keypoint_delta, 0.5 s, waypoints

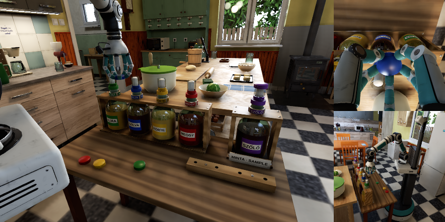R -216 165 794, 0 100 0, -22 0 98, 39, tips 0 -28 145, 26 -8 145, 16 22 146, -16 22 146, -26 -8 146. Base. Camera 491, -1 40 92, 100 3 0

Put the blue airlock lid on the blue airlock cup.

R553467554496499514503500486t500539470i452515454m469457450r530458451l550516452 B500500500
